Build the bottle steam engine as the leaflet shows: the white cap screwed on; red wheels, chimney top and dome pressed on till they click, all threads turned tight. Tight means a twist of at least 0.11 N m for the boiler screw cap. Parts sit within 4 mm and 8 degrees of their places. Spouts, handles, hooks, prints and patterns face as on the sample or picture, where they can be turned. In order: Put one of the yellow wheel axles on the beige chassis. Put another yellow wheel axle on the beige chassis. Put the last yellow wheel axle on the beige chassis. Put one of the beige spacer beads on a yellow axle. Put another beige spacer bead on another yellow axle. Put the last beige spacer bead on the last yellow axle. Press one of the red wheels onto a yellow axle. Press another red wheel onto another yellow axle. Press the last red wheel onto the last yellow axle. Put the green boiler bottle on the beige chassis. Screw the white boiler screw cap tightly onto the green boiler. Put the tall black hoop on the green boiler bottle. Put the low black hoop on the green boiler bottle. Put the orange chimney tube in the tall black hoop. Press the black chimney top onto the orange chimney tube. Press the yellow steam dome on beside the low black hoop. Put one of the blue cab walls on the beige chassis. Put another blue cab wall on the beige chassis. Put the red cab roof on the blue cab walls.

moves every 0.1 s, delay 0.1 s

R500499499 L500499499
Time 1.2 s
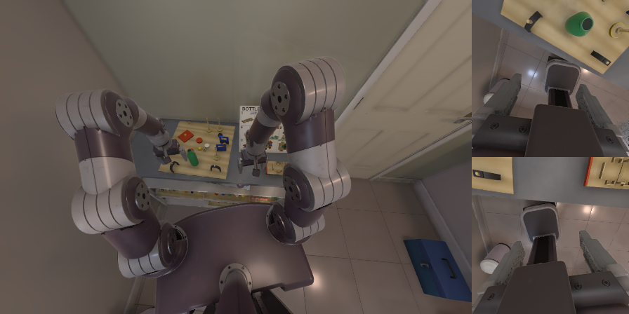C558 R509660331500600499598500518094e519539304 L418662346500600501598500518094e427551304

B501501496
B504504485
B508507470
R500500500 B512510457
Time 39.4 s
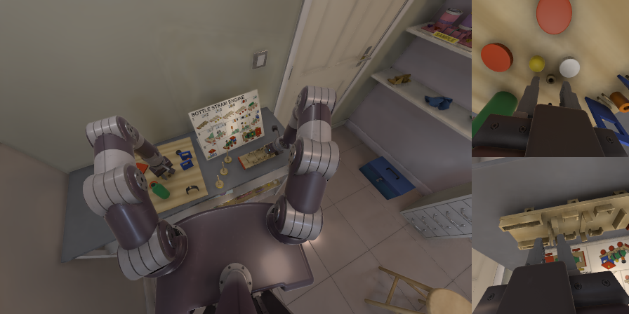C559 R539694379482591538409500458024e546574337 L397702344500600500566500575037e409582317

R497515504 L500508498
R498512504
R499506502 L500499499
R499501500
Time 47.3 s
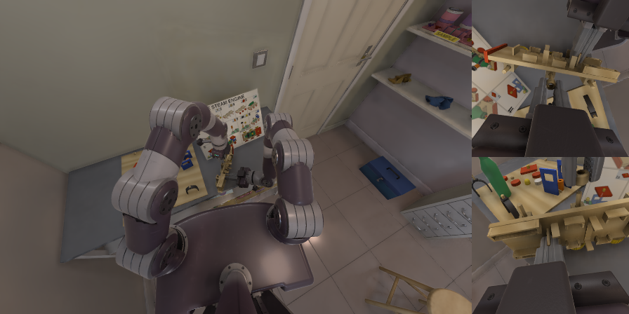C559 R479693337413543526529500596004e528603344 L474672352500600500473500404015e459561311

L498504498
L499504498
L500504499
L500504499
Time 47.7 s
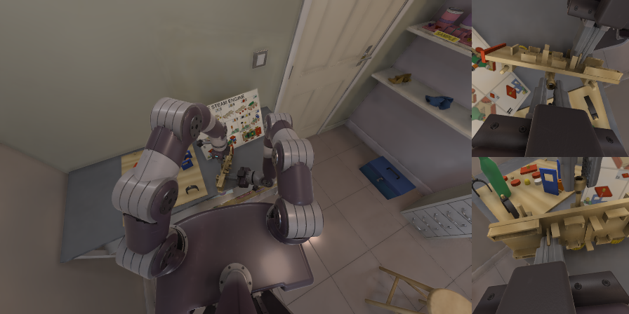C559 R479693337413543526529500596004e529603344 L474674352500600501473501404015e460563311

L499504499
L499504499
L499504499
L500504499
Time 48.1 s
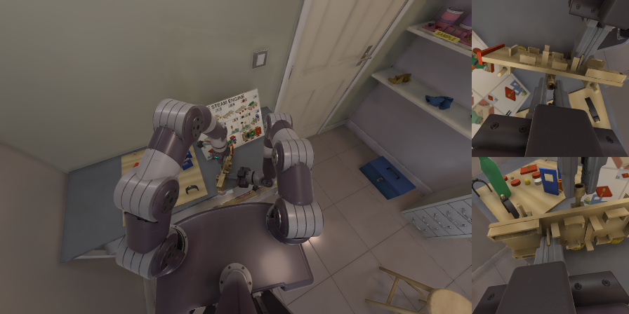C559 R479693337413543526529500596004e528603344 L474676352500600501473501404015e460564312

L500504499
L500504499
L499504499
L499504499
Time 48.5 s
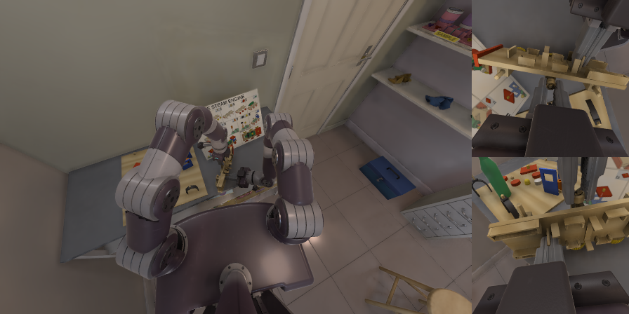C559 R479693337413543526529500596004e528603344 L474678352500600501473501404015e460566313

L499504499
L500504498
hold
hold
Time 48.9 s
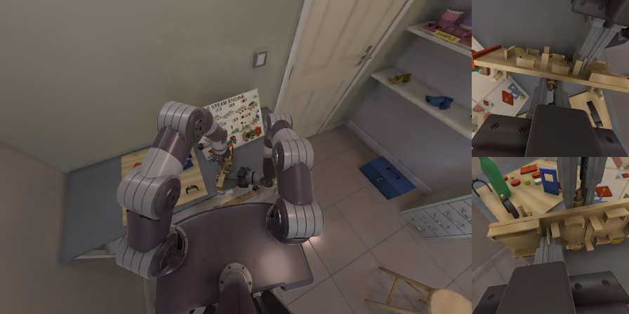C559 R479693337413543526529500596004e529603344 L474680352500600501473501404015e460567314

L500500499500500500514
hold
hold
hold
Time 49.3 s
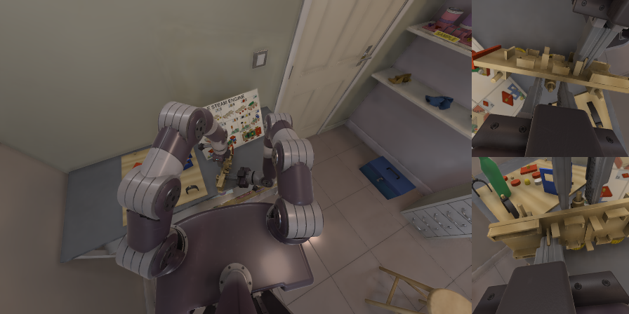C559 R479693337413543526529500596004e529603344 L474680352499600501473501404029e460567314

L499497499
L499485499
L498472499
L493465497501497500500
